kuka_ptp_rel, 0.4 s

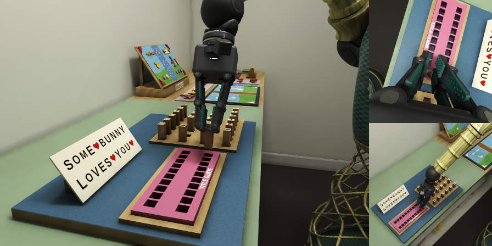R joints 141 -6 33 99 -3 -24 -36, 734 199 876, 19 38 -91, 91 -42 1, 15. Torso joints 461. Camera 866 703 1036, -16 -94 -30, -99 16 1

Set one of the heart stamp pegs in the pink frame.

PTP_REL {A1 -2.03, A2 -0.63, A3 -0.52, A4 0.22, A5 -0.40, A6 2.21, A7 -0.18}
GRIP(8.0)
